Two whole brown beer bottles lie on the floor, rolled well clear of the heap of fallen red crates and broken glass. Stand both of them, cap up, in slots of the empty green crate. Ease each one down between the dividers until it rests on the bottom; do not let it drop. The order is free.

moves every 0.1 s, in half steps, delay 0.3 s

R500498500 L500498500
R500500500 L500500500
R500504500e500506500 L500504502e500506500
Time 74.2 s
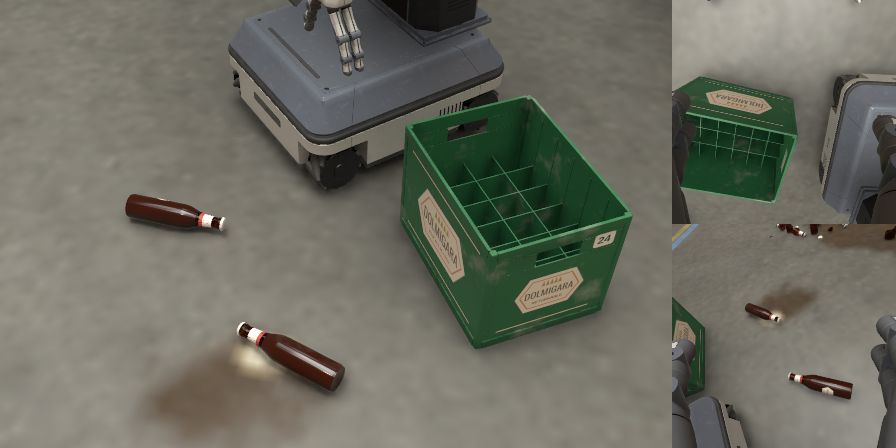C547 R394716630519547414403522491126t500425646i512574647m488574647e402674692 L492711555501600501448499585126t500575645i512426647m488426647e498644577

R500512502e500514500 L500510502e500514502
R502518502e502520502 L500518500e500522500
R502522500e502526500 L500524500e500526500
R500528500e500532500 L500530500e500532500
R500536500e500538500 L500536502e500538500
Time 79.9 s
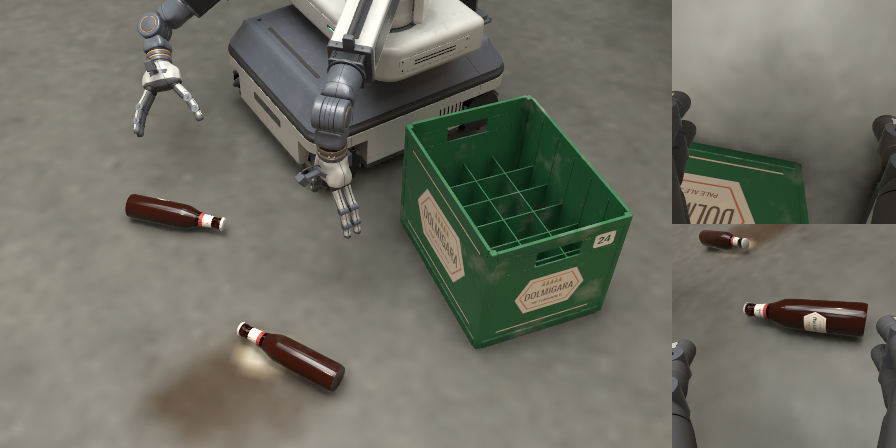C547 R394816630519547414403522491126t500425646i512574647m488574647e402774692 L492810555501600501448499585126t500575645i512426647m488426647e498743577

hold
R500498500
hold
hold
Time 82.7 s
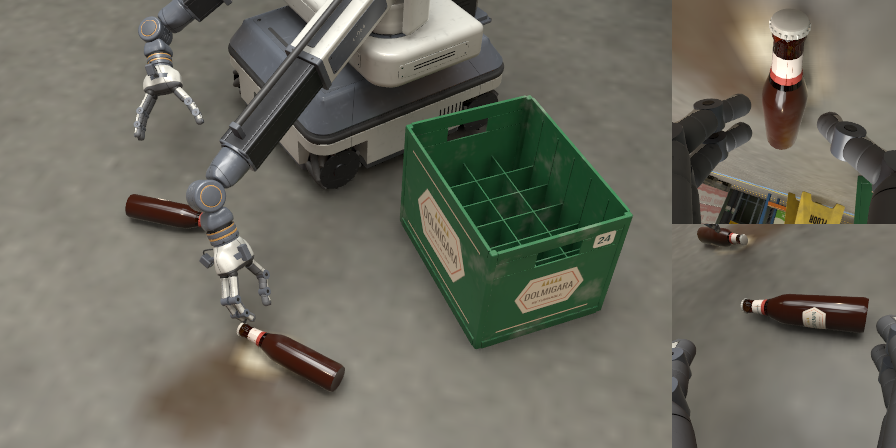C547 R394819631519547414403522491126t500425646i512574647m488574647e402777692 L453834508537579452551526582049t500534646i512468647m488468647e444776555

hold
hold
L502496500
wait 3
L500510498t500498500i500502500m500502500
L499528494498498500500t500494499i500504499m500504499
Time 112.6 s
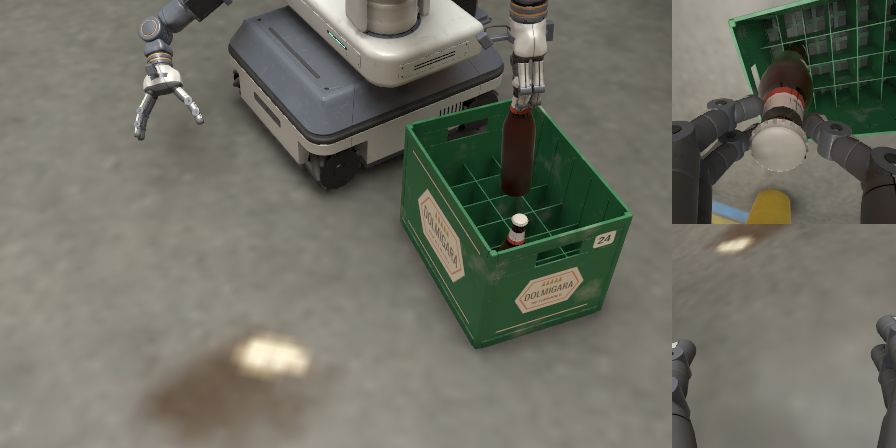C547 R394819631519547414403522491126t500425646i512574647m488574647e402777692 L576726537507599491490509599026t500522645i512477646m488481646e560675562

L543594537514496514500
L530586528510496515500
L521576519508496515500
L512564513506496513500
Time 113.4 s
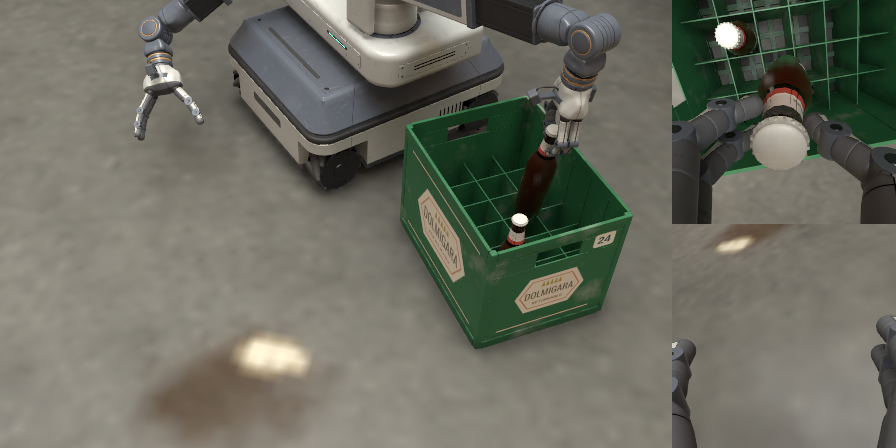C547 R394819631519547414403522491126t500425646i512574647m488574647e402777692 L595764551489599509485489598026t500522645i512477646m488481646e587706565

L500498500
hold
hold
hold
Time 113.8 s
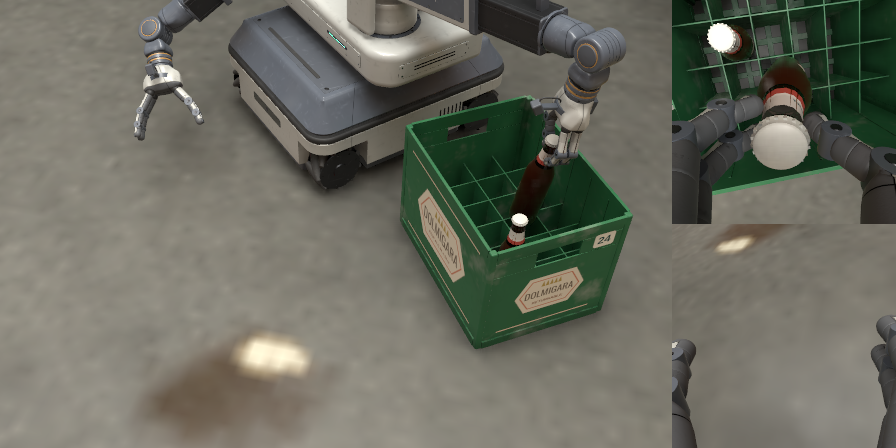C547 R394819631519547414403522491126t500425646i512574647m488574647e402777692 L596769551484598509485488598026t500522645i512477646m488481646e590712564

L500498500500500498500
L498502498499500496500
L498504498501500496500
L500504498
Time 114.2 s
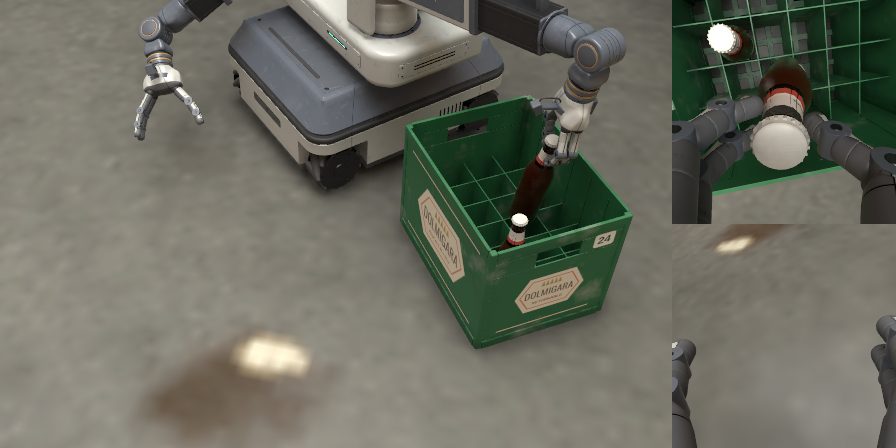C547 R394819631519547414403522491126t500425646i512574647m488574647e402777692 L595769551484598509485488598026t500522645i512477646m488481646e590712564

L501504496
L501504494
L501502494
L501502494
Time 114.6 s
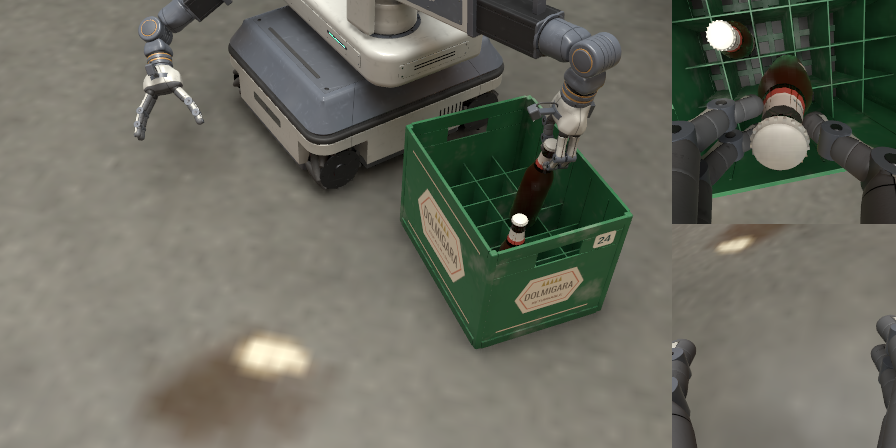C547 R394819631519547414403522491126t500425646i512574647m488574647e402777692 L595771551487599510484488598026t500522645i512477646m488481646e588713564

L503502494
L503500492
L503500492
L503500494
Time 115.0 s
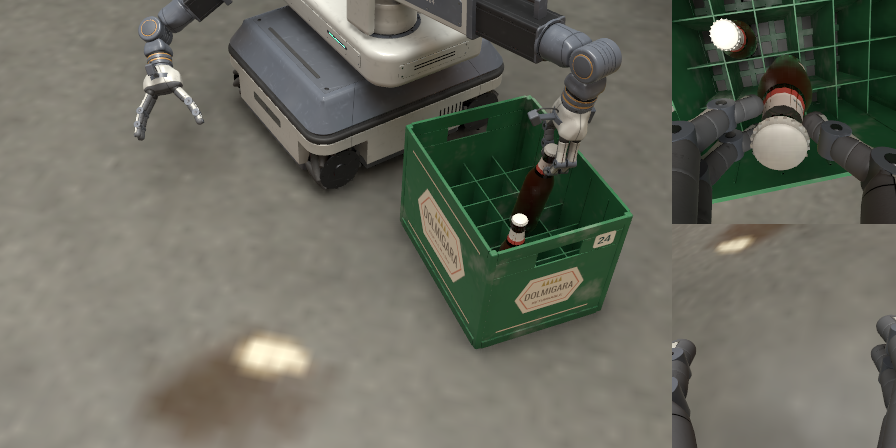C547 R394819631519547414403522491126t500425646i512574647m488574647e402777692 L596773549487599510484488598026t500522645i512477646m488481646e589715563

L503500495498500500500
L500500500498500498500
L499502504496500499500
L497502506496500499500
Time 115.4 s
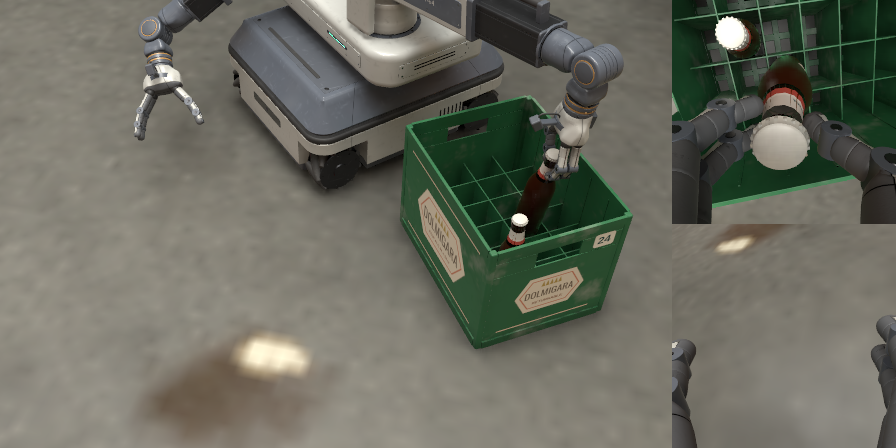C547 R394819631519547414403522491126t500425646i512574647m488574647e402777692 L596774547487599510484488598026t500522645i512477646m488481646e589716561

L497500510496500499500
L497500510494500499500
L497500508494500499500
L497498506
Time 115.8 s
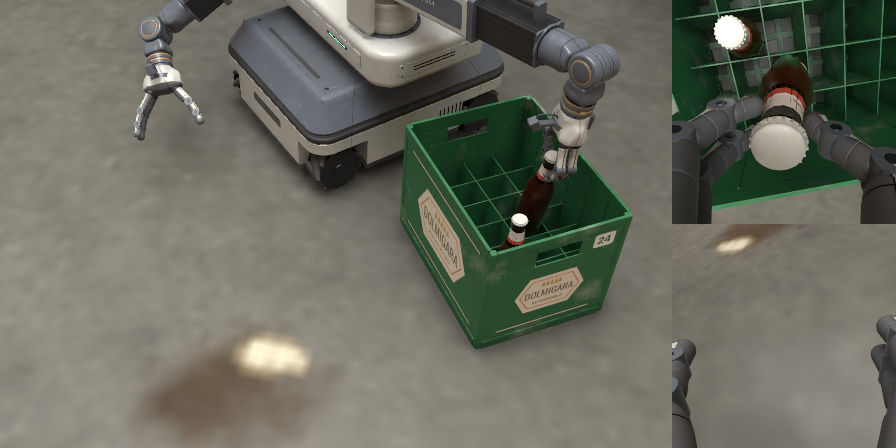C547 R394819631519547414403522491126t500425646i512574647m488574647e402777692 L596776548488599507484491598026t500522645i512477646m488481646e588717563

hold
hold
L495502511496500499500
L493510521492500497500
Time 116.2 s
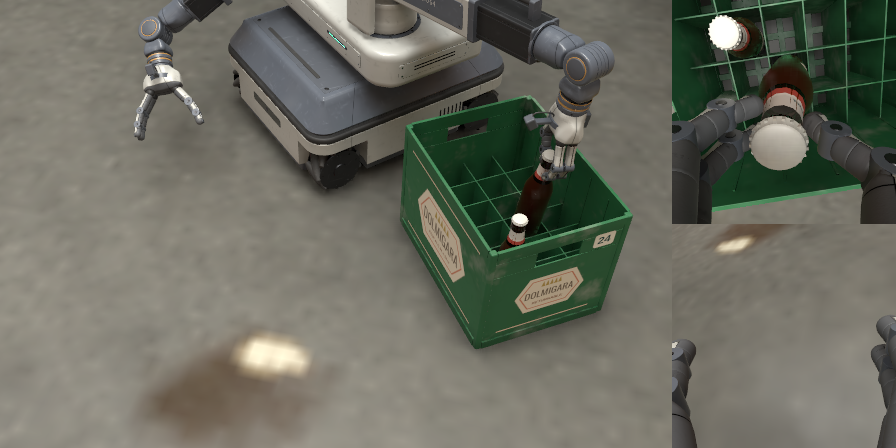C547 R394819631519547414403522491126t500425646i512574647m488574647e402777692 L596777550489599504484494599026t500522645i512477646m488481646e587718566

L492520527489500495500
L491526523489500495500
L494534517492500497500
L497542510
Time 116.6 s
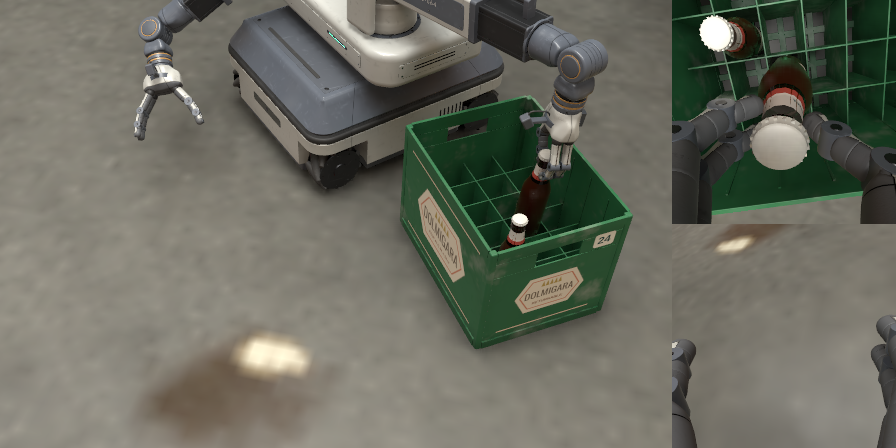C547 R394819631519547414403522491126t500425646i512574647m488574647e402777692 L595780552490600500484498599026t500522645i512477646m488481646e585720570

L499544506498500500500
L498546502
L500542500
L500538500
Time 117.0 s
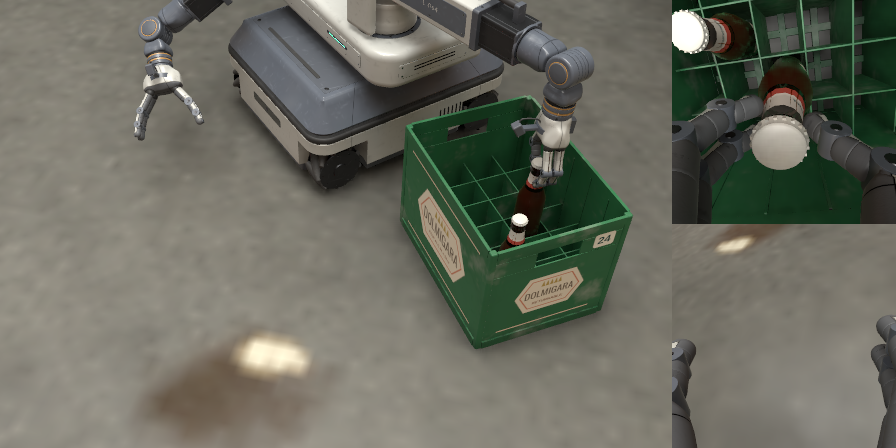C547 R394819631519547414403522491126t500425646i512574647m488574647e402777692 L594788555492600496484503599026t500522645i512477646m488481646e582727577

L500530500
L500524500
L500516500
L500512502
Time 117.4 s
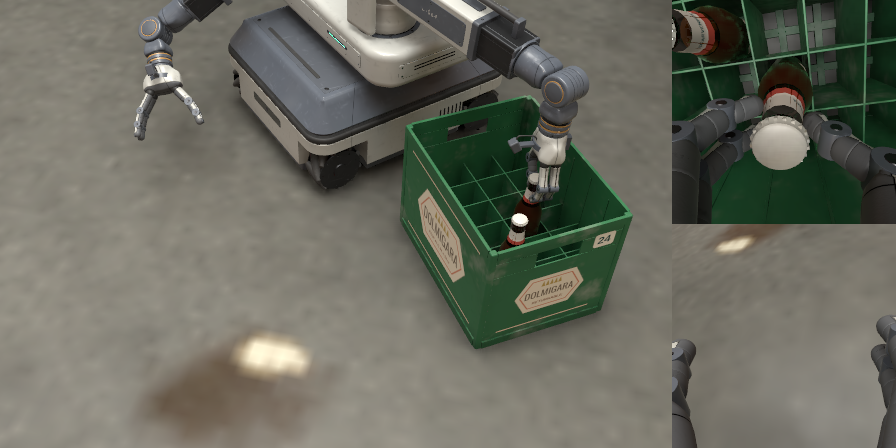C547 R394819631519547414403522491126t500425646i512574647m488574647e402777692 L593799556492600495484504599026t500522645i512477646m488481646e582735578

L500508502
L500504500
L498500500
L498500500
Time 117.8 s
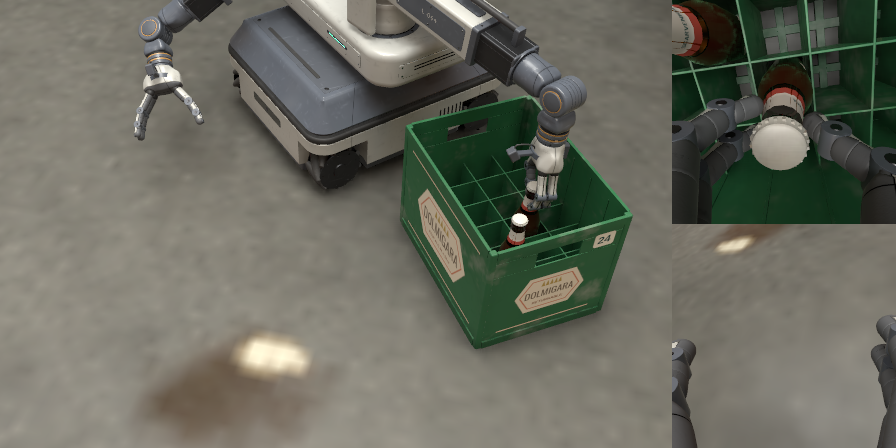C547 R394819631519547414403522491126t500425646i512574647m488574647e402777692 L593804556492600495484504599026t500522645i512477646m488481646e582740578

hold
hold
L500502502t500485495i500514495m500509498
L500500502t500495498i500505498m500503499
L502498500t500501500i500499500m500499500
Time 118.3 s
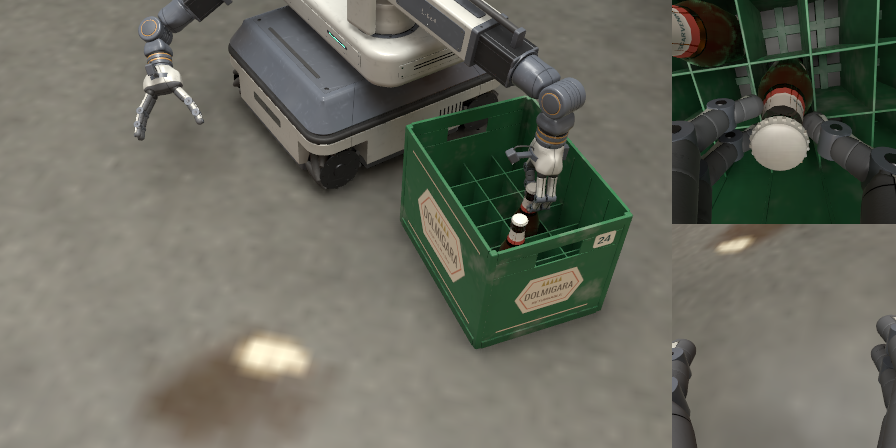C547 R394819631519547414403522491126t500425646i512574647m488574647e402777692 L593805556492600495484504599026t500522645i512477646m488481646e582741577

L502496500t500502500i500498500m500498500
Lt500503500i500497500m500497500
L500494500t500504500i500496500m500496500
L500486500t500508500i500492500m500489500
L498474500i500493500
L498452500i500497500
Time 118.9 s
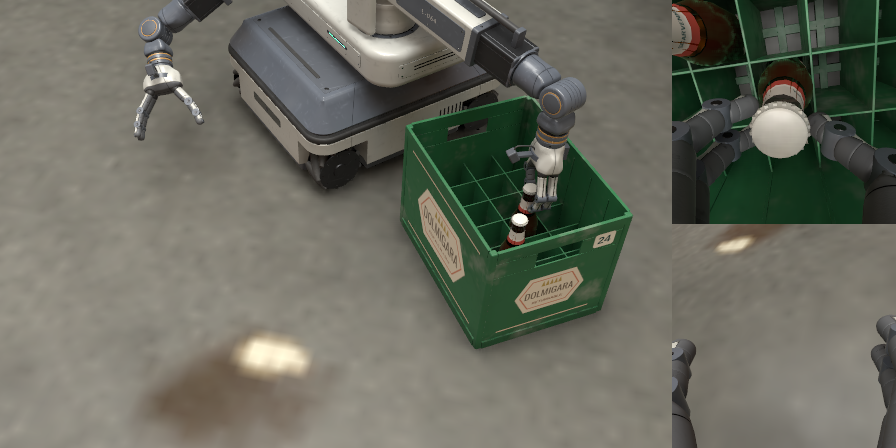C547 R394819631519547414403522491126t500425646i512574647m488574647e402777692 L593805556492600495484504599031t500525645i512474646m488479646e582740577

L500430500
L500412500
L500400502498500498500
L498398502489500491500
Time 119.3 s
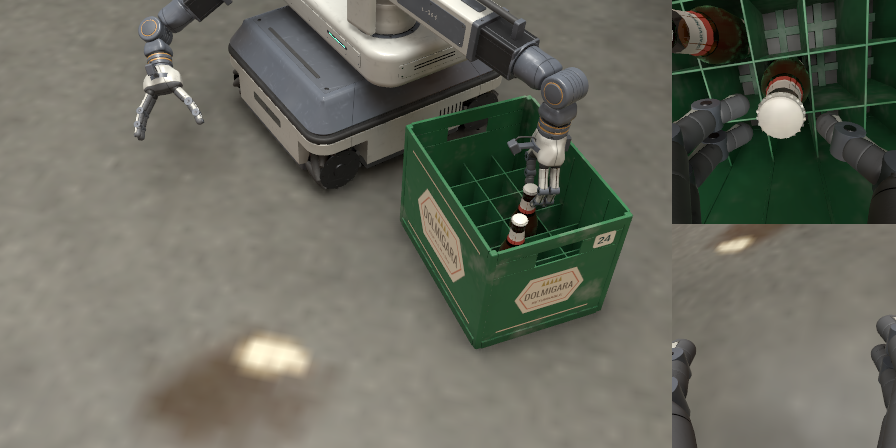C547 R394819631519547414403522491126t500425646i512574647m488574647e402777692 L593797556492600495484504599047t500532645i512467646m488469646e582736578

L498402502482500486500
L498408502477500483500
L498416502476500483500
L498426502480500485500
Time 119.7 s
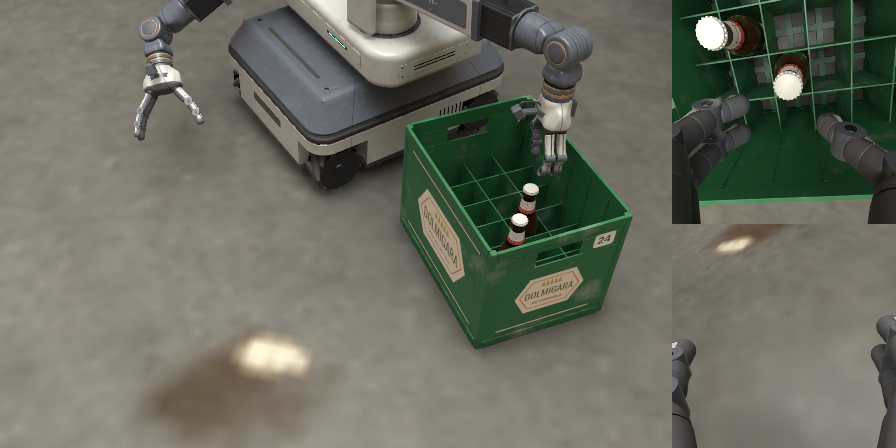C547 R394819631519547414403522491126t500425646i512574647m488574647e402777692 L593779556495600491484508598048t500533645i512468646m488468646e580720580

L498434502486500490500
L500450502491500495500
L500466502495500497500
L500482500
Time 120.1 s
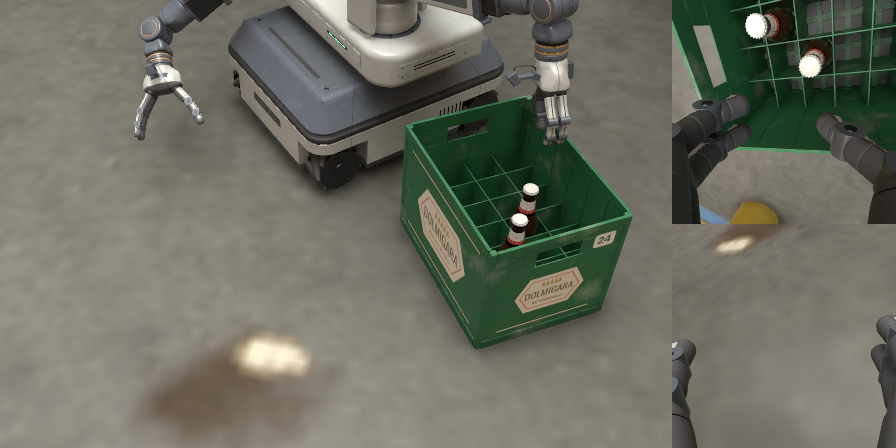C547 R394819631519547414403522491126t500425646i512574647m488574647e402777692 L593761556507597475486525596048t500533645i512468646m488468646e573707589

hold
L500498500
hold
hold
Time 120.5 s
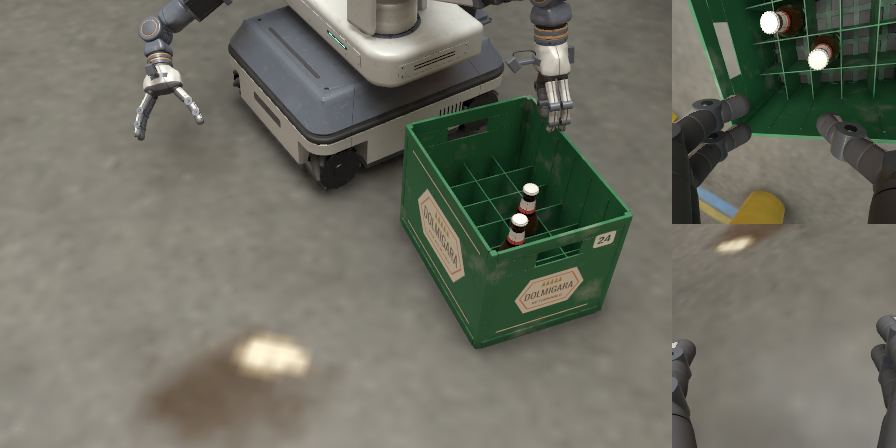C547 R394819631519547414403522491126t500425646i512574647m488574647e402777692 L593753556510595471487530595048t500533645i512468646m488468646e572702591

hold
hold
hold
hold
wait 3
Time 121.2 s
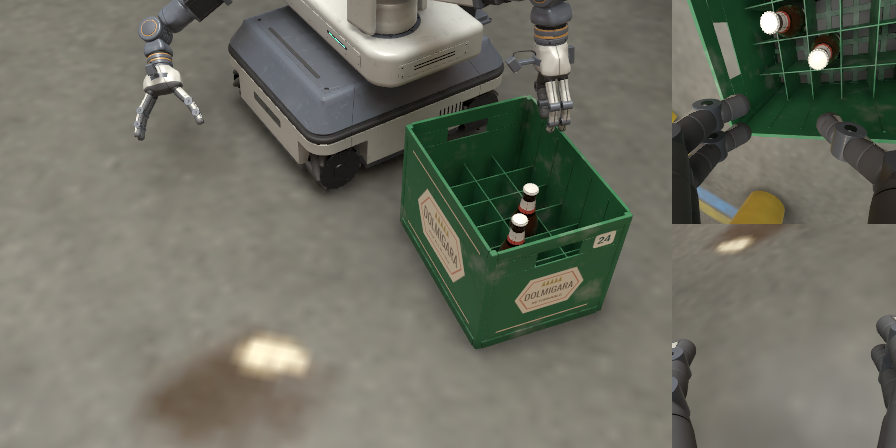C547 R394819631519547414403522491126t500425646i512574647m488574647e402777692 L593753556510595472487530595048t500533645i512468646m488468646e572702591

hold
hold
hold
hold
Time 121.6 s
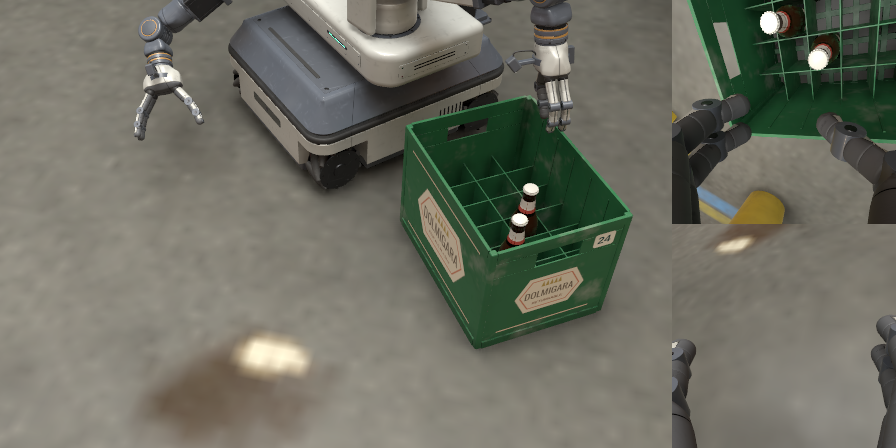C547 R394819631519547414403522491126t500425646i512574647m488574647e402777692 L593753556510595472487530595048t500533645i512468646m488468646e572702591

hold
hold
hold
hold
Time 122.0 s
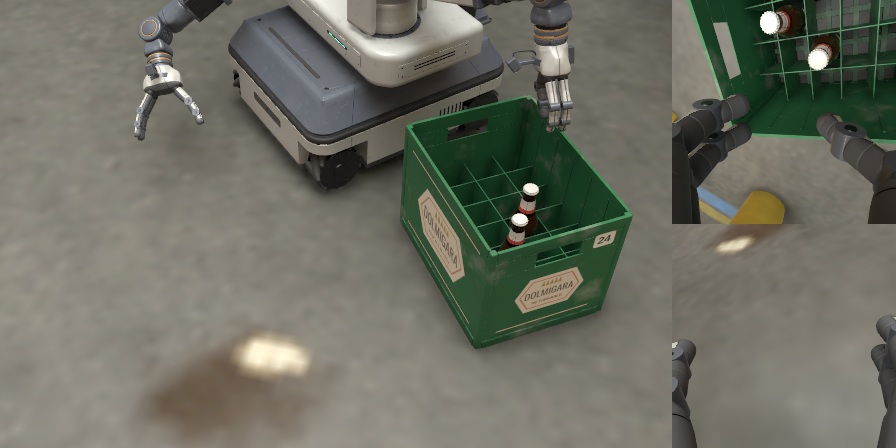C547 R394819631519547414403522491126t500425646i512574647m488574647e402777692 L593753556510595472487530595048t500533645i512468646m488468646e572702591

done
